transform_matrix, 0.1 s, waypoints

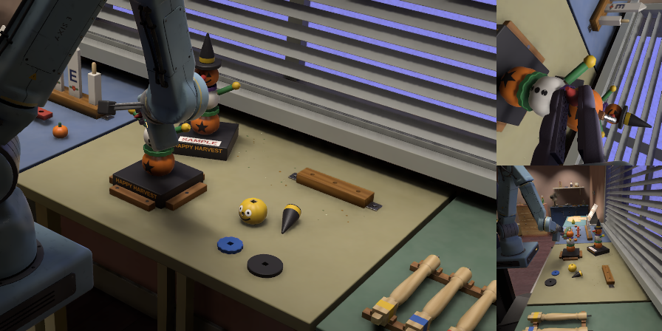R 430 9 183, 39 77 -50, 13 49 86, 11. Camera -616 -949 817, 73 50 -46, 58 -81 5
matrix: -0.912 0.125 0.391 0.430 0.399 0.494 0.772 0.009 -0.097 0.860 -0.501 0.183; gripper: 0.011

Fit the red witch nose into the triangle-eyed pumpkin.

matrix: -0.909 0.138 0.393 0.435 0.406 0.497 0.767 0.009 -0.090 0.857 -0.508 0.182; gripper: 0.000
